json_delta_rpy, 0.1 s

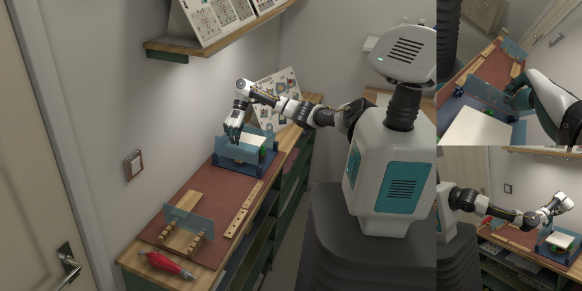R 410 -525 172, 0 10 -99, 36 93 10, 0, tips 15 40 124, 24 53 126, 6 53 126, -10 43 56, -22 42 51. Base. Camera 331 759 970, 10 -84 -54, -99 -12 -1

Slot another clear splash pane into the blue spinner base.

{}
